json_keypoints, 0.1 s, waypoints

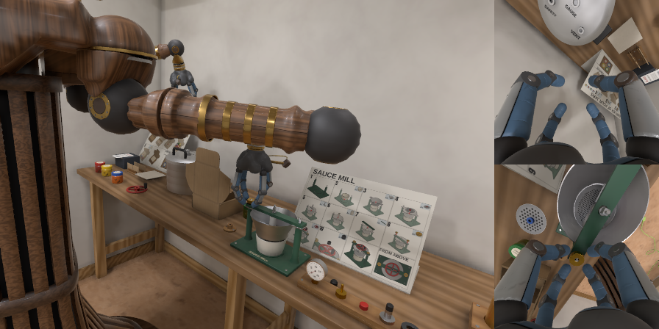R 513 -196 947, 0 0 -100, -99 10 0, 42, tips 0 -31 178, 34 8 179, 0 31 179, -31 0 179. L 604 546 1230, 29 17 -94, -93 -18 -32, 69, tips 0 45 179, 45 0 179, 0 -44 179, -44 0 178. Base. Camera -73 -902 1304, 60 76 -25, 80 -60 8
{"right": {"points": [513.7, -195.6, 1067.0, 544.1, -198.7, 946.9, 482.3, -192.3, 947.2], "thumb": [0.0, -30.7, 178.4], "index": [34.1, 8.1, 179.4], "middle": [0.1, 31.0, 178.7], "ring": [-30.6, 0.4, 178.7]}, "left": {"points": [569.0, 526.1, 1343.1, 562.8, 538.6, 1215.8, 646.0, 554.3, 1244.7], "thumb": [0.0, 44.5, 178.8], "index": [44.6, 0.0, 178.5], "middle": [-0.1, -44.5, 178.7], "ring": [-44.1, -0.3, 178.5]}, "base": [0.0, 0.0, 0.000]}

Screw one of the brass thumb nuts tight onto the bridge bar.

{"right": {"points": [516.8, -196.6, 1067.0, 544.2, -181.7, 947.1, 489.5, -210.6, 947.0], "thumb": [0.0, -30.9, 178.6], "index": [29.4, 0.0, 177.7], "middle": [0.0, 31.3, 178.8], "ring": [-31.5, 0.5, 178.9]}, "left": {"points": [572.3, 525.3, 1341.7, 565.9, 537.9, 1214.4, 649.1, 553.5, 1243.1], "thumb": [0.0, 44.5, 179.3], "index": [44.8, 0.0, 178.3], "middle": [-0.1, -44.7, 178.4], "ring": [-44.4, -0.3, 178.6]}, "base": [-1.1, -0.4, -0.001]}
